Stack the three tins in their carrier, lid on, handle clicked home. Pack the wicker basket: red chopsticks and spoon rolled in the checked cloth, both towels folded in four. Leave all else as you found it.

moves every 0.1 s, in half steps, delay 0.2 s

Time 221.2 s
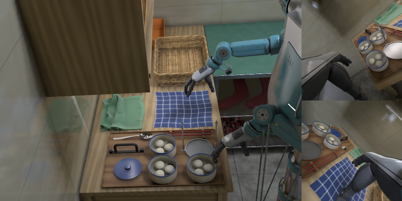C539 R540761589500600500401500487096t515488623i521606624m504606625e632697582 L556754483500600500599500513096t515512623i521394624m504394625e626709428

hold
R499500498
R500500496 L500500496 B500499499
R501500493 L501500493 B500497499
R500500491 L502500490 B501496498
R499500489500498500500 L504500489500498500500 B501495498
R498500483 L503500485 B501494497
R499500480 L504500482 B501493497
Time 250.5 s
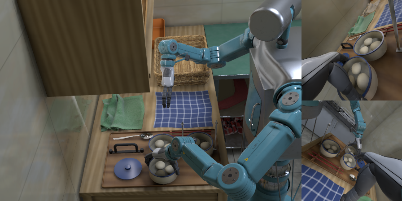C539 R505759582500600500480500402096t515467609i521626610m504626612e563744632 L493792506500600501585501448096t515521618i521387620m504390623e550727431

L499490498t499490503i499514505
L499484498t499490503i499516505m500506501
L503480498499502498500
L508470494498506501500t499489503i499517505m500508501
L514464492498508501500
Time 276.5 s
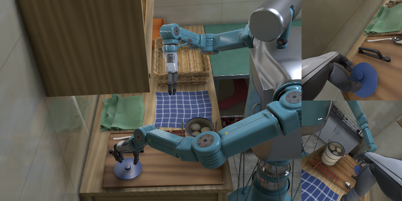C539 R510739579500600500489500401096t515469612i521624612m504624613e556729639 L456786513500600500593500463047t515484625i521422625m504422625e532717459

hold
hold
L500498500
hold
hold
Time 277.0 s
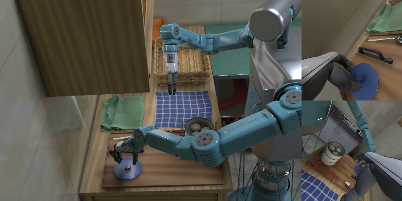C539 R510739579500600500489500401096t515469612i521624612m504624613e556729639 L456786513500600500593500463047t515484625i521422625m504422625e532717459

L498512501
L498524501
L498530501
L498528501
L498524501
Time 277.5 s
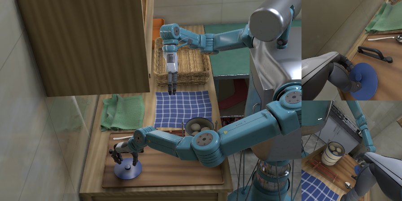C539 R510739579500600500489500401096t515469612i521624612m504624613e556729639 L456789514500600500593500463047t515484625i521422625m504422625e532719461

L498518501
L500514500
L502512499
L500508500
hold
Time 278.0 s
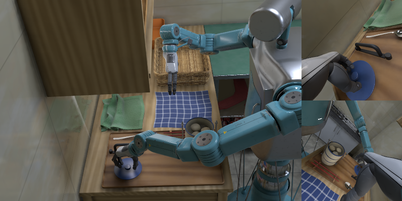C539 R510739579500600500489500401096t515469612i521624612m504624613e556729639 L456795514500600500593500463047t515484625i521422625m504422625e533722464

hold
Lt500497500i500503500m500503500
Lt500495500i500505500m500505500
Li500505500m500505500
Lt500495500i500505500m500505500
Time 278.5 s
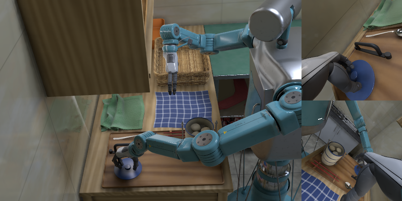C539 R510739579500600500489500401096t515469612i521624612m504624613e556729639 L455795514500600500593500463046t515484625i521424625m504423625e533722464

Lt500495500i500505500m500505500
Lt500495500i500505500m500505500
Lt500495500i500505500m500505500
Lt500494500i500505500m500505500
Lt500494500i500505500m500505500
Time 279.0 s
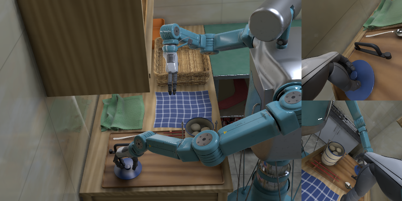C539 R510739579500600500489500401096t515469612i521624612m504624613e556729639 L456795514500600500593500463033t515479625i521432625m504431625e533722464

Lt500493500i500506500m500505500
Lt500493500i500501500m500505500
Lt500493500m500500499
Lt500493499m500499499
Li499504499m500503499
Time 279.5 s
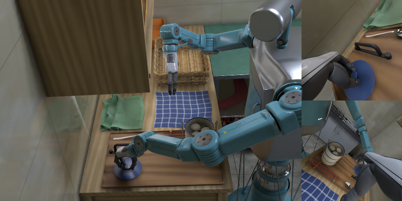C539 R510739579500600500489500401096t515469612i521624612m504624613e556729639 L455795514500600500593500463021t515473625i522436626m504437626e533722464

Lt501488496i499510497m500507498
Lt501482494i499515495m500509497
Lt502479493i499515495m500509497
hold
hold
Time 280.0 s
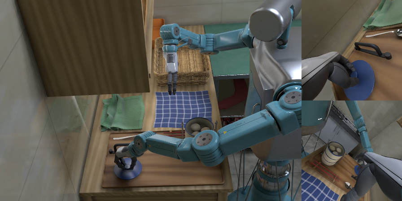C539 R510739579500600500489500401096t515469612i521624612m504624613e556729639 L455795514500600500593500463018t515470625i521437625m504438625e533722464

Lm501507497
hold
hold
L502498499
L502492499
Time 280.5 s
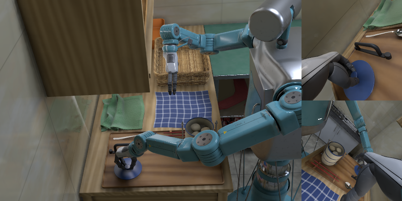C539 R510739579500600500489500401096t515469612i521624612m504624613e556729639 L455795514500600500593500463017t515470625i521437625m504438625e533722464

L500486500t501483495i500512497m500506498
L500482500t501485496i500510497m500505498
L509472496
L517462493t501484495m501506498e498474462
L521456492t501482494i499511496
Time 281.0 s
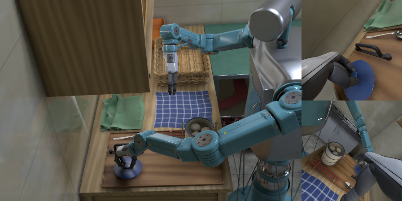C539 R510739579500600500489500401096t515469612i521624612m504624613e556729639 L456792514500600500593500463018t515470625i522438626m504438625e533720461

L523456494t502480494i499512496m501507498
L523458494t502479493i499513495m500508497
L523460494
L514474495
hold
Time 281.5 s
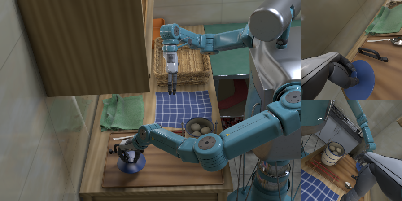C539 R510739579500600500489499401096t515469612i521624612m504624613e556729639 L462781512499600500593501463017t515470625i522438625m504438626e533714450

hold
hold
hold
L525476504500504500500
L549454507500510500500
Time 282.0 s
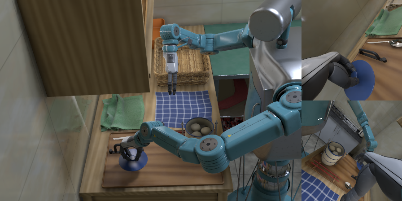C539 R510739579500600500489500401096t515469612i521624612m504624613e556729639 L463779511500600500593500463017t515470625i522438625m504439625e534713450

L559442507500512500500
L559442507499512498500e509466461
L559444507499512498500e508464467
L559444507500512500500
L561444506502512499500
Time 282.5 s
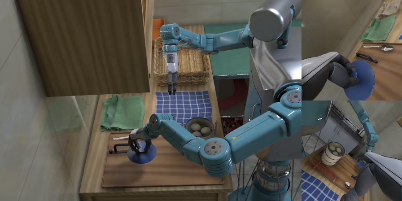C539 R510739579500600500489500401096t515469612i521624612m504624613e556729639 L475767513499600500589500455017t515470625i522438625m504439625e536706440

L560444508500512497500
L564454520499514498500
L568462533500518500500
L571468537500520500500
L571468537499518498500e493478507
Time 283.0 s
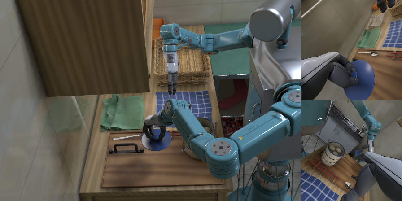C539 R510739579500600500489500401096t515469612i521624612m504624613e556729639 L492753517500600500583500444017t515470625i522438625m504439625e538701434

L571468537499518498500
L570472536502518499500
L568482533502516499500
L565492529500514500500
L563500526499514498500
